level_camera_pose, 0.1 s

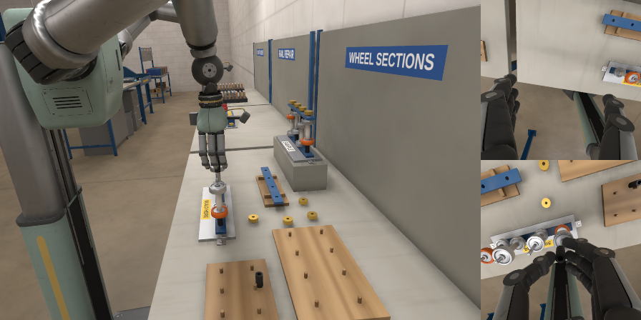R -76 277 747, 2 100 -1, -10 0 -99, 13, tips 0 -17 145, 23 11 146, 0 14 147, -23 13 147. L -126 186 1243, 0 100 0, 18 0 -98, 126, tips 0 76 145, 23 -74 147, 0 -74 147, -23 -74 147. Base. Camera 488, -2 35 94, 100 5 0
R481569437502600499490500401013t500500500i500500500m500500500r500500500 L468547561500600500518500402126t500500500i500500500m500500500r500500500 B500500500

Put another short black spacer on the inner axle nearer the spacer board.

R479567447501600500490500401009t500502500m500498499
